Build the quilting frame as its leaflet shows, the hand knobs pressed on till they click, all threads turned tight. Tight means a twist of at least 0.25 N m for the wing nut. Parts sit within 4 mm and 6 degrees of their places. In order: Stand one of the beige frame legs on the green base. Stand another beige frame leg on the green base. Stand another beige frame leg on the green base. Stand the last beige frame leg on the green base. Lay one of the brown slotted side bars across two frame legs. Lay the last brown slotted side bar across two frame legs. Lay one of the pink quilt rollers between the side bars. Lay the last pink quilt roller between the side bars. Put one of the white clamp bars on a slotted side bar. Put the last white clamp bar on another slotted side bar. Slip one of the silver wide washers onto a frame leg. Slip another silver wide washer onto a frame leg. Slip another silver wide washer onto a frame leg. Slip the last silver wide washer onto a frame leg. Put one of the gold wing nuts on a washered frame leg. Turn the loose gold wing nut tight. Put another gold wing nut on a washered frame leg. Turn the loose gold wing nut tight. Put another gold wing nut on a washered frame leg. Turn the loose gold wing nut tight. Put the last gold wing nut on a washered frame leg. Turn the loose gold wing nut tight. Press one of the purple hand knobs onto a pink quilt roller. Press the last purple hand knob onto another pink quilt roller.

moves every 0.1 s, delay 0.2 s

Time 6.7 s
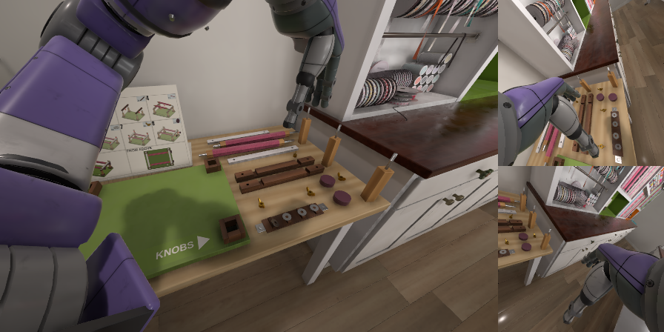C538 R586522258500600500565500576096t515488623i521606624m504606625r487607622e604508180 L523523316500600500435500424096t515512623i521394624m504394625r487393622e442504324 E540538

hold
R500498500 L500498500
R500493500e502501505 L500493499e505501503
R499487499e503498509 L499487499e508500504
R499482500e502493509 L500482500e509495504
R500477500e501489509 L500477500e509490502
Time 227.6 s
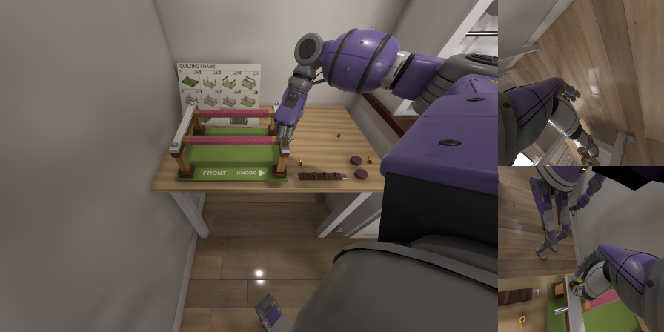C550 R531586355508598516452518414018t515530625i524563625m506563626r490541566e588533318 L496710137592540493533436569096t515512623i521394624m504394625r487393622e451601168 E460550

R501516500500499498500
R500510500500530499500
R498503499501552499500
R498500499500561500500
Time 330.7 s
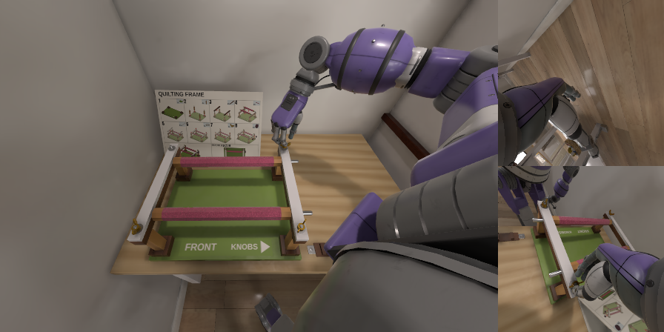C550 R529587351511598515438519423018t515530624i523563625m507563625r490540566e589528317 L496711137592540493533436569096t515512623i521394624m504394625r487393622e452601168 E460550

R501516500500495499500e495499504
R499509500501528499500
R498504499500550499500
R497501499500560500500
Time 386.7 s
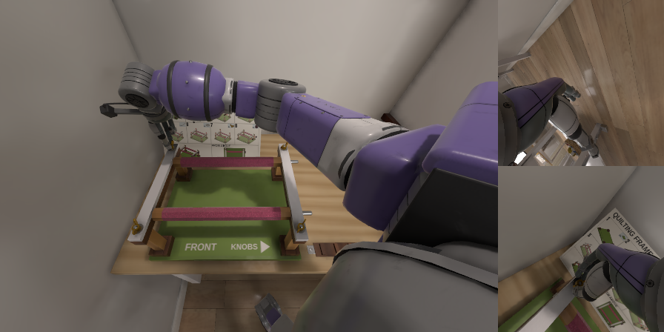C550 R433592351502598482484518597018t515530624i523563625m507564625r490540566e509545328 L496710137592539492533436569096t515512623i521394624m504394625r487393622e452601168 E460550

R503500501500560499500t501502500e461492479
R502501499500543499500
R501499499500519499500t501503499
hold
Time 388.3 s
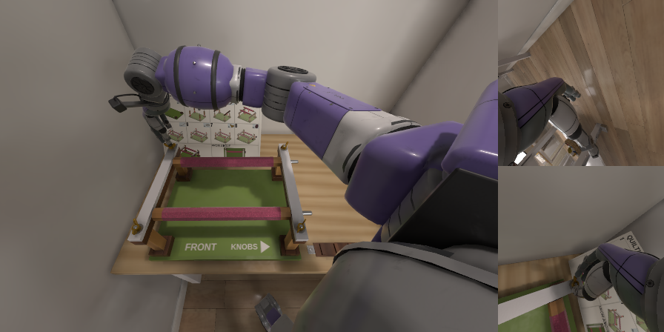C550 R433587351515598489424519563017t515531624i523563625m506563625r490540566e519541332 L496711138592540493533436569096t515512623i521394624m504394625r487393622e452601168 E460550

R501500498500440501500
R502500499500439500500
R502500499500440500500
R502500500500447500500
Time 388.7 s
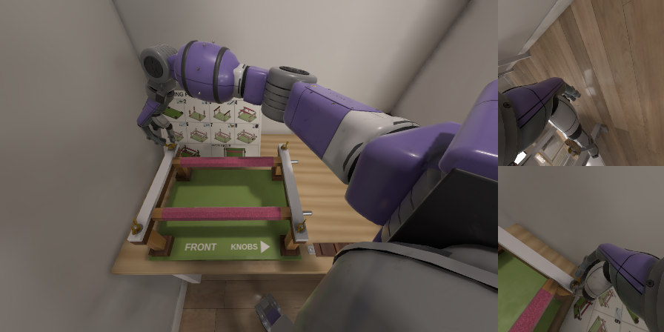C550 R434587350518598503403519485017t515531624i523563625m506563625r490540566e517541331 L496710137592540492533436569096t515512623i521394624m504394625r487393622e452601168 E460550

R502501500500457500500
R502501500500462500500
R502505500501469499500
R501511500501482499500
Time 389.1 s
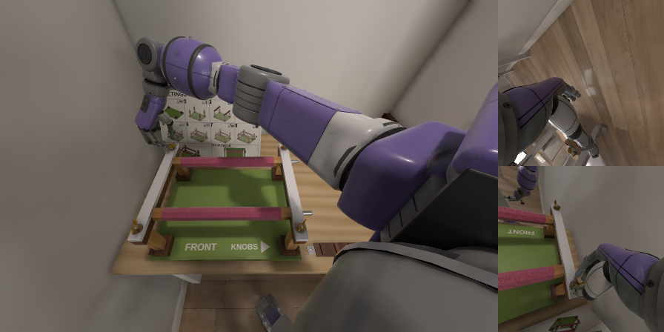C550 R434587351511598514439518423017t515531624i523563625m506563625r490540566e502538326 L496710137592540492533436569096t515512623i521394624m504394625r487393622e452601168 E460550

R500515501501499499500
R499510501500516500500
R499504501500527500500
R499500500500531500500e537511520
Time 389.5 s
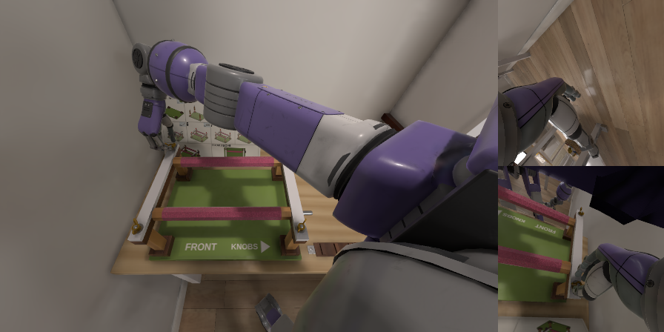C550 R435591351507598517462518409017t515531624i523563625m506563625r490540566e492536319 L496711138592540493533436569096t515512623i521394624m504394625r487393622e452601168 E460550

R498500500500537500500
R498500500500547500500
R498500501500555501500
R498500501500558501500e534502511
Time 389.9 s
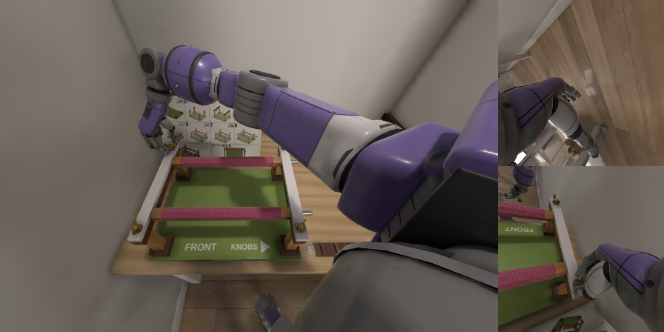C550 R434592350515598512422519440018t514530624i523563625m506563625r490540566e510543329 L496710137592540493533436569096t515512623i521394624m504394625r487393622e452601168 E460550

R498500501500557501500m500499500
R498500502500558501500e514505502
R498501502500558501500t501501500
R499500503500561501500m500498500
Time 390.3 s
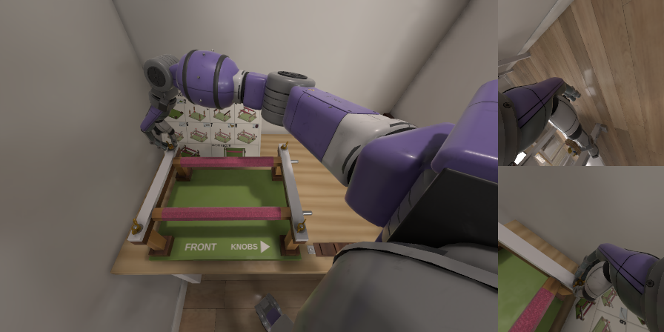C550 R433592350519598500402519506018t514530624i523563625m506564625r490540566e519543332 L496711138592540493533436569096t515512623i521394624m504394625r487393622e452601168 E460550

R499500503500562500500t502501500
R500500504500564500500
R501500503500564500500e471497491
R502500503500563500500m499498499
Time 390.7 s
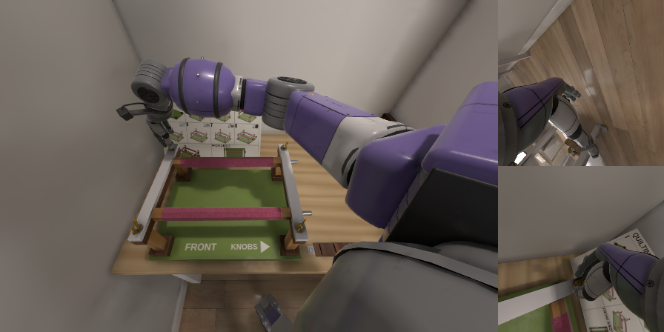C550 R432592351510598485448518583018t515530624i523563625m507564626r490540566e514546330 L496711138592540493533436569096t515512623i521394624m504394625r487393622e453601169 E460550

R502500502500562500500e463496484
R502500501500561500500
R503500501501558499500e462492479
R502501499500538499500
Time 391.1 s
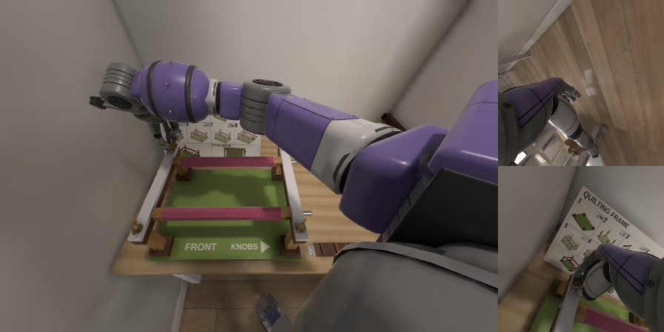C550 R433592352493598482532519593018t515530625i523563625m506563626r490540566e500544324 L496711138592540493533436569096t515512623i521394624m504394625r487393622e453601168 E460550

Rt501502500
R500500500500503500500
Rm500498499
R500500500t500502499
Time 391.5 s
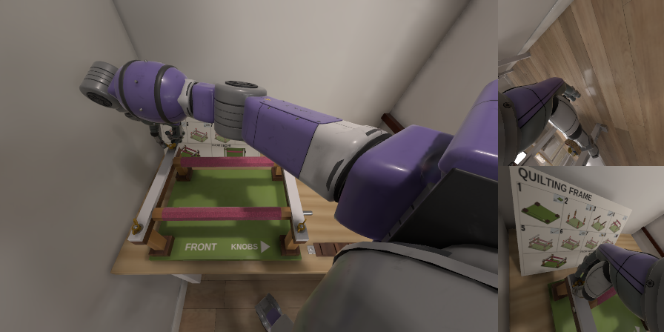C550 R433592352487598487569518570018t515530625i523563625m506563625r490540566e494543320 L496711137592540492533436569096t515512623i521394624m504394625r487393622e452601168 E460550

R500499500500495500500
R499495500500475500500
R498491500500453500500m501499500
R498489499500441500500e537494522
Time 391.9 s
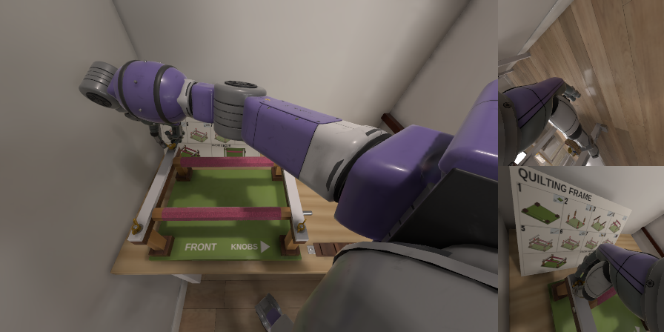C550 R433592352487598487568518571017t515531624i523563625m506563625r490540566e494543320 L496711137592540493533436569096t515512623i521394624m504394625r487393622e452601168 E460550

R498489498500438500500t500499501m500501501e538492520
R498492497499438500500e536495516
R498497496499438500500t500499500e533499513
R499500497499438500500m500501500e528501509
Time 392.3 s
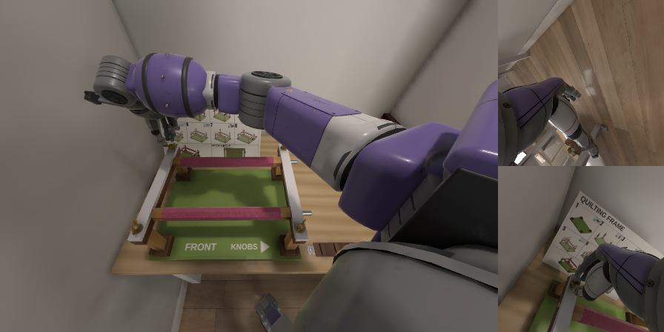C550 R432588352500598482501518598016t515531624i523563625m507562625r490540566e508541328 L496711138592540493533436569096t515512623i521394624m504394625r487393622e453601168 E460550

R500500497500437501500
R501499497499440501500
R501501498499441500500
R501499498499442501500
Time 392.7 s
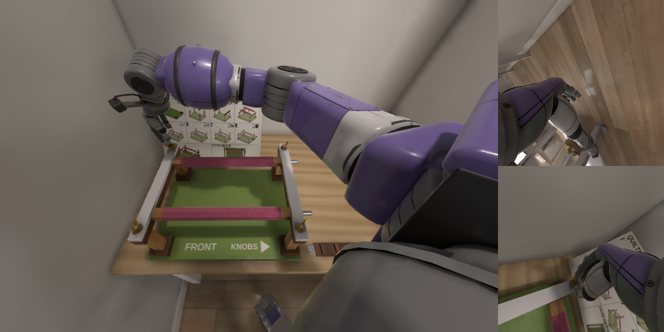C550 R433587351515598489424518563017t515531624i523563625m506563626r490540566e519541332 L496711138592540493533436569096t515512623i521394624m504394625r487393622e452601168 E460550

R501500498499441501500
R503500499500439500500
R502500499500439500500
R502500500500447500500
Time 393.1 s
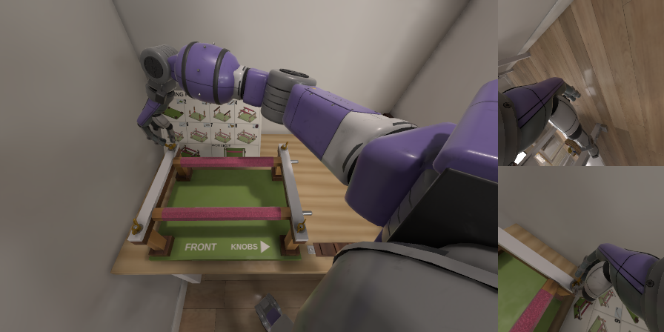C550 R434587350518598505405519475018t515530624i523563625m506563626r490540566e514542330 L496711138592540493533436569096t515512623i521394624m504394625r487393622e452601168 E460550

R501501500500456500500
R502502501501463500500
R502505500501470500500
R501512500501482499500
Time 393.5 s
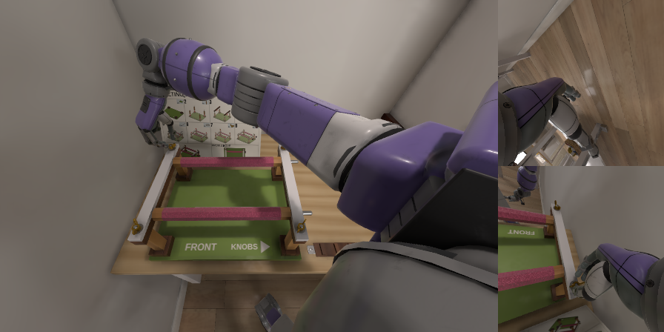C550 R434587351511598514440518422018t515530624i523563625m506563626r490540566e501539325 L496711138592540493533436569096t515512623i521394624m504394625r487393622e452601168 E460550

R500515500501498499500
R499510500500515499500
R500503501500527500500e535513522
R499499500500531500500
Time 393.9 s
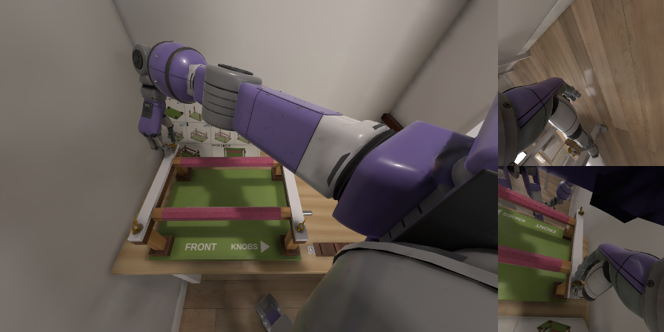C550 R434591351507598517462518409018t515530624i523563625m506563626r490540566e492537319 L496711138592539493533436569096t515512623i521394624m504394625r487393622e453601168 E460550

R499500499500536500500
R497501500500547501500
R498500501500555501500e541508515
R498500501500559501500
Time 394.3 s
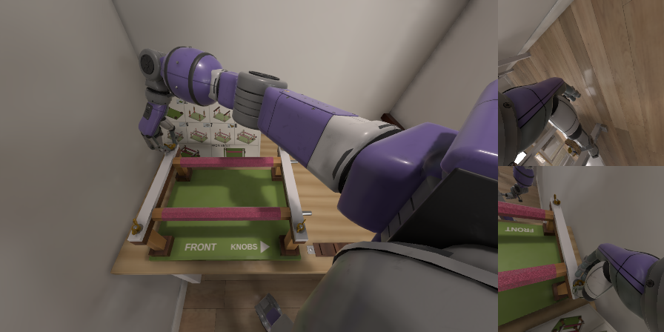C550 R434592350514598513428519434018t515530624i523563625m506564626r490540566e505542327 L496711138592540493533436569096t515512623i521394624m504394625r487393622e453601169 E460550

R498500502500558501500m500499499
R498501502500558501500t501502500m500498499e513507502
R498500503500559501500
R499500503500560501500m499497499
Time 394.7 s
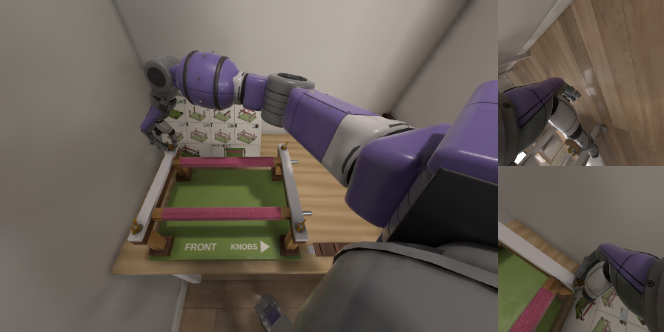C550 R433592350519598498403519515019t514530624i523563625m507565625r490540566e520545331 L496711138592540493533436569096t515512623i521394624m504394625r487393622e453601168 E460550

R499500503500561501500
R500500503500562500500
R500500503500563500500e470495491
R501500503500563500500m500497500
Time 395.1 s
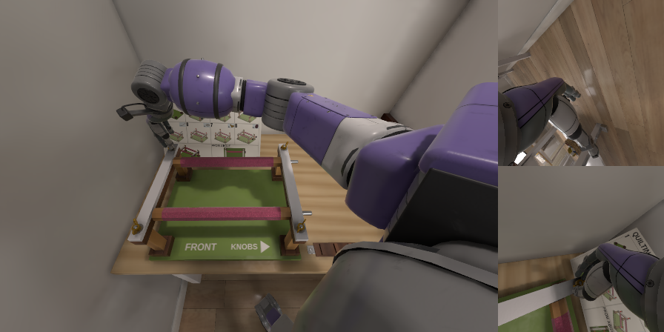C550 R433592351511598486439518577018t515530624i523563625m506564625r490540566e517546330 L496711138592540493533436569096t515512623i521394624m504394625r487393622e453601169 E460550

R502499503500562500500
R503500501500562500500t501502500e461496480
R503500500500558499500e462489480
R502500500500537499500
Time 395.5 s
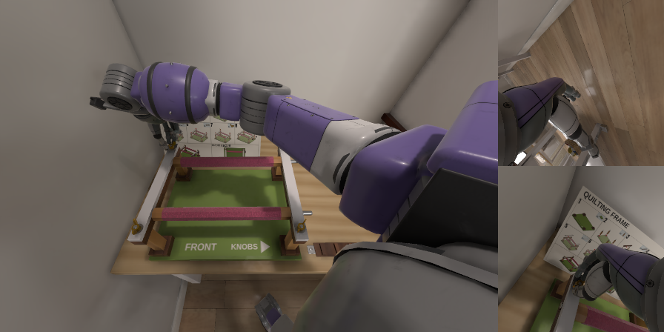C550 R433592352495598482522519596018t515530625i523563625m506563626r490540566e504545326 L496711137592540492533436569096t515512623i521394624m504394625r487393622e452601168 E460550

Rm500498499
hold
R500500500500500500500t502503499
R500499499500496500500
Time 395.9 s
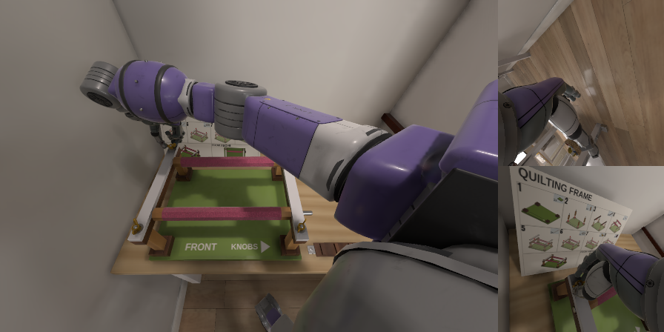C550 R433592352487598487569518570018t515530625i523563625m506563626r490540566e494543320 L496711137592540492533436569096t515512623i521394624m504394625r487393622e452601168 E460550

R499495500500476500500
R498491500500453500500e530495520
R498488499500441500500t500501500m500500499e537492522
R498489497500438500500t499499500m500502500e538493520
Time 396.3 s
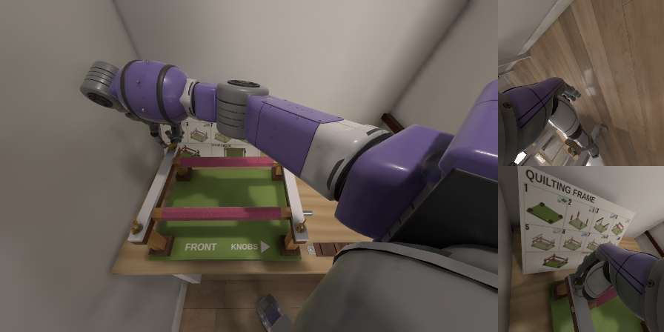C550 R433591352489598486559518578016t516532624i523563625m506562625r490540566e497543322 L496710137592539493533436569096t515512623i521394624m504394625r487393622e452601168 E460550

R498493497500438500500e536496516
R498498497500438500500t499498501e532499512
R499499497499438500500t499499500
R500500497499438500500
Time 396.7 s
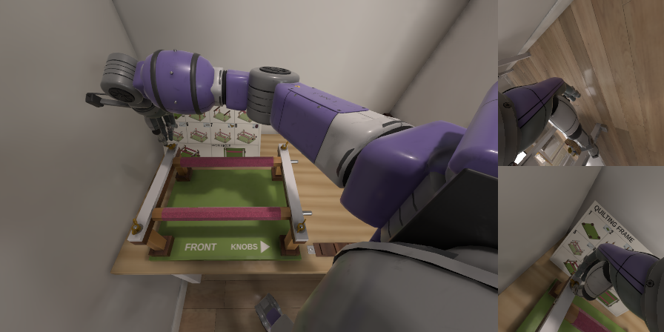C550 R433587351504598483480518596016t516532624i523563625m506563625r490540566e511540330 L496711137592540493533436569096t515512623i521394624m504394625r487393622e452601168 E460550

R501500497499439501500
R501500498499440501500
R501500498499440500500
R501500498499440500500
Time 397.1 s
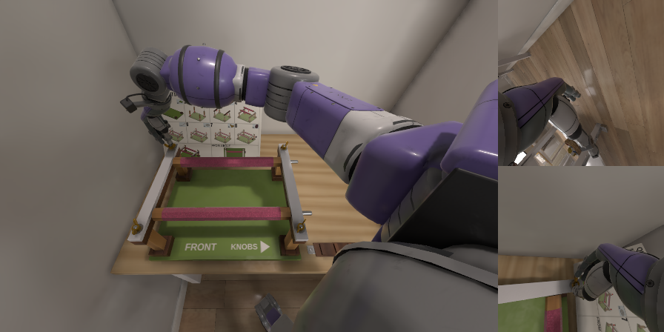C550 R433587350517598492413519546017t515531624i523563625m506563625r490540566e520541332 L496711138592540493533436569096t515512623i521394624m504394625r487393622e453601169 E460550

R502500499500440500500
R503500499500439501500
R502500499500446501500
R501501500500457500500
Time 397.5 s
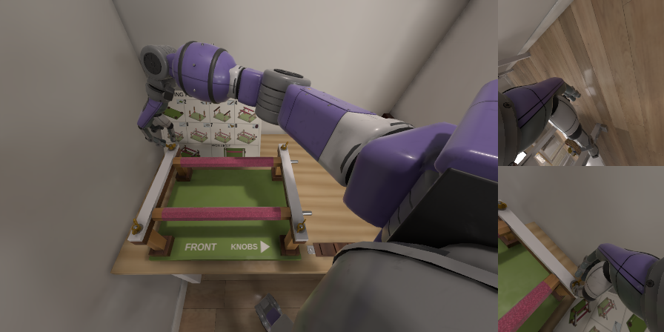C550 R434588350517598509413519455017t515531624i523563625m506563625r490540566e510541329 L496711138592540493533436569096t515512623i521394624m504394625r487393622e453601168 E460550

R501502501500464499500
R502504501501470499500
R501510500501482499500
R501515500501497499500
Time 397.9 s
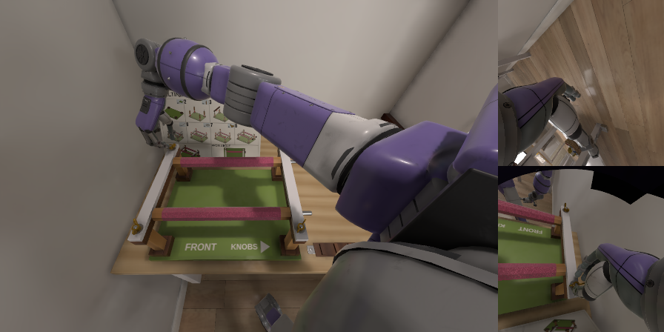C550 R434588351509598515449518416017t515531624i523563625m506563625r490540566e497537323 L496711138592540493533436569096t515512623i521394624m504394625r487393622e453601168 E460550

R500510500501514499500
R500504501500525500500e537514523
R499500500500530501500
R498501499500535500500
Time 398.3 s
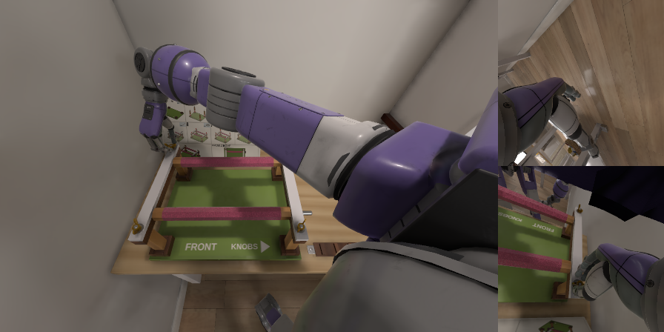C550 R435592351509598517456519412017t515531624i523563625m506563625r490540566e494538321 L496711138592539493533436569096t515512623i521394624m504394625r487393622e453601169 E460550

R497500500500545500500
R498500501500554501500
R498499501500557501500t501501500e536502512
R498500501499557501500
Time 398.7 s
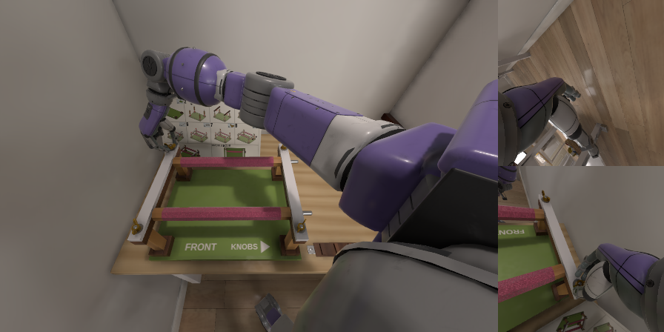C550 R434592350516598511419520445018t514530624i523563625m506564625r490540566e509543328 L496711138592540493533436569096t515512623i521394624m504394625r487393622e452601168 E460550

R498500502499557501500m500498500e515505503
R498501502500558501500t502501500
R498500503500561501500
R499500503500562501500
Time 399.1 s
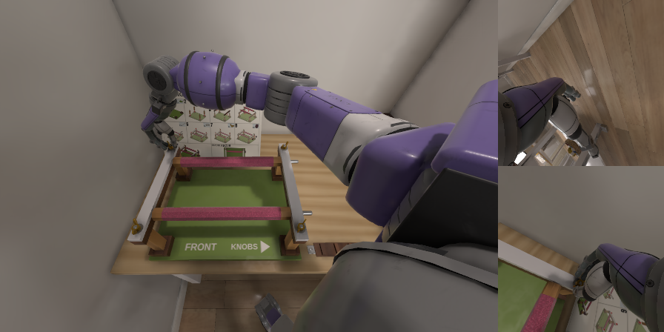C550 R433592350519598496404519521019t514530624i523563625m507565626r490540566e520544332 L496711137592540492533436569096t515512623i521394624m504394625r487393622e452601168 E460550

R500500503500563500500m499498499
R501500503500562500500t501502500m499497499e471497491
R501500503500562500500t501502500
R502500503500562499500e463496484
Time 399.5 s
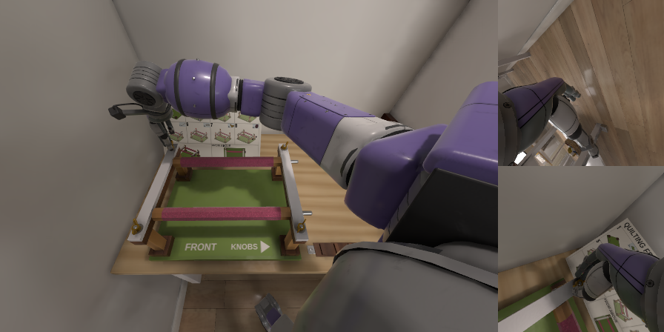C550 R432592351508598484454518587019t515530624i523563625m507564626r490540566e516546330 L496711137592540493533436569096t515512623i521394624m504394625r487393622e452601168 E460550

R503500501500562499500
R503500500500560499500e460494479
R502500500500542499500
R501500500501519499500t501503500
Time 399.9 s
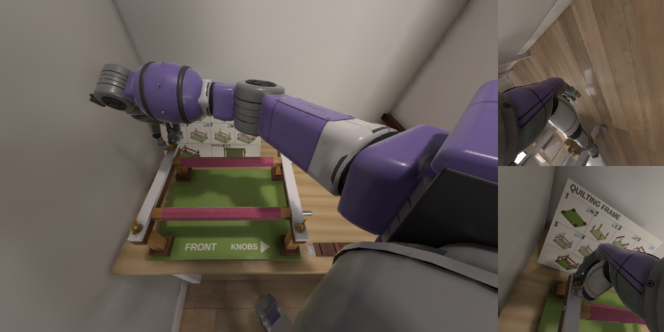C550 R433592352491598484548519586018t515530625i523563625m506563625r490540566e497544322 L496711137592540493533436569096t515512623i521394624m504394625r487393622e452601168 E460550

R501500500501504500500
Rt501502499
R500500500t501502499
R500500500499498500500
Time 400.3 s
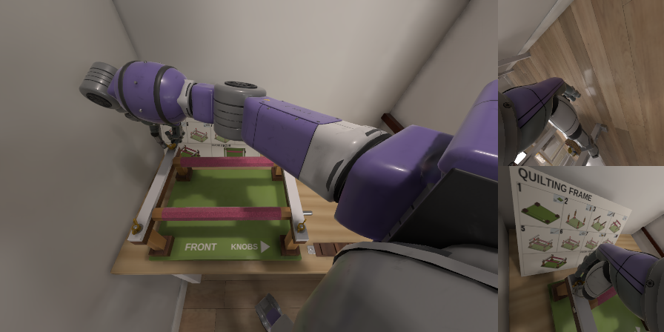C550 R433592352487598488569518570017t515530625i523563625m506563625r490540566e494543320 L496711137592540492533436569096t515512623i521394624m504394625r487393622e452601168 E460550

R499496500500480500500
R498491499500457500500m500499499e528494519
R497488499500442500500
R498488498500438500500t499499500m500501501
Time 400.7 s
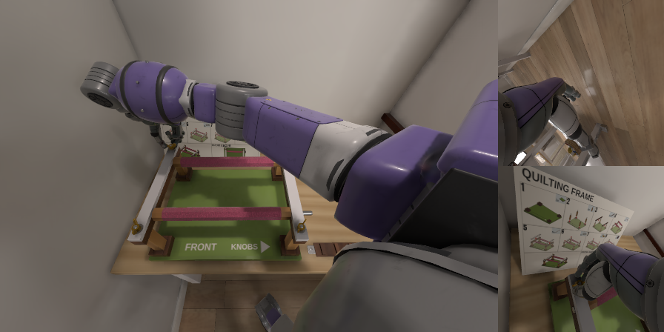C550 R433592352488598486562518576016t515531624i523563625m506562625r490540566e496543321 L496711137592539493533436569096t515512623i521394624m504394625r487393622e452601168 E460550

R498493497500437500500m500502501
R498497497499438500500
R499499497499438500500e529498510
R500499497500438500500
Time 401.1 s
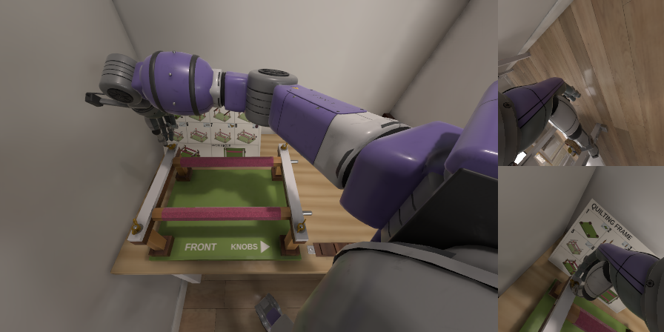C550 R432588351503598483484518597016t515531624i523563625m506562625r490540566e511541329 L496711138592540493533436569096t515512623i521394624m504394625r487393622e452601168 E460550

R501500497500439501500
R501500498499440501500
R501500498499440500500
R501500498499441500500
